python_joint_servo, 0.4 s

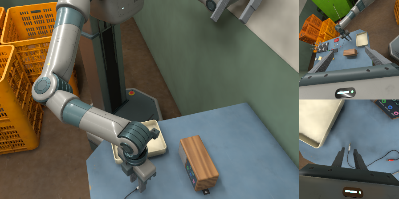R joints 41 57 -33 75 -117 96 -72, 598 -593 36, 0 0 -100, 97 -24 0, 36. L joints 76 -10 -18 73 72 -109 116, 641 -162 466, -11 -74 -66, -78 47 -40, 128. Torso joints 734. Camera 856 -894 834, -40 58 -71, 82 57 0
right.servo_j([0.718, 0.987, -0.568, 1.313, -2.047, 1.672, -1.250])
right.gripper.move(0.036)
left.servo_j([1.328, -0.180, -0.320, 1.274, 1.248, -1.910, 2.022])
left.gripper.move(0.128)
torso.move(0.734)

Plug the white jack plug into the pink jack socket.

right.servo_j([0.698, 0.972, -0.583, 1.283, -2.062, 1.625, -1.268])
right.gripper.move(0.025)
